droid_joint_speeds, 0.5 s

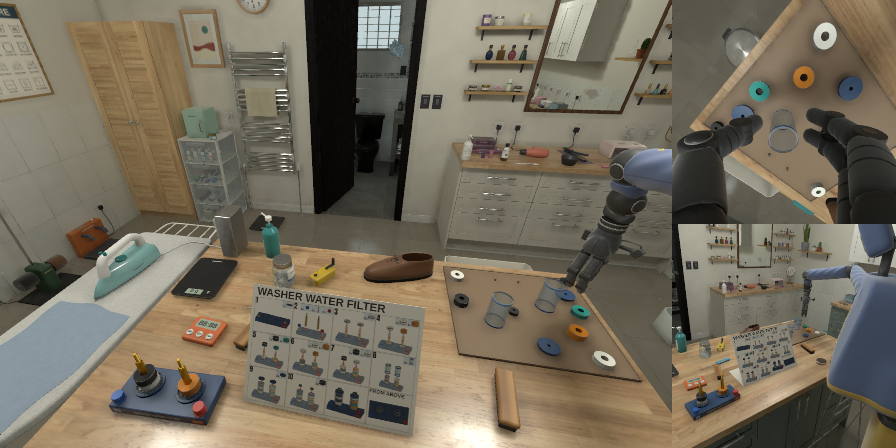R joints 122 73 -140 65 -76 17 -26, 635 -927 170, -1 2 -100, -28 96 2, 56, tips 0 -40 177, 15 38 178, -15 38 178. Torso joints 807. Base. Camera 142 -34 787, 83 -21 -51, -25 -97 -1

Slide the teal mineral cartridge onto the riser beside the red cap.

[-0.56, -0.10, 0.15, -0.42, 0.30, 0.23, -0.16, 0.63, 0.000, 0.000, 0.000, 0.000, 0.000, 0.000, 0.000, 0.000, 0.000, -0.002, 0.000, 0.000, 0.000]
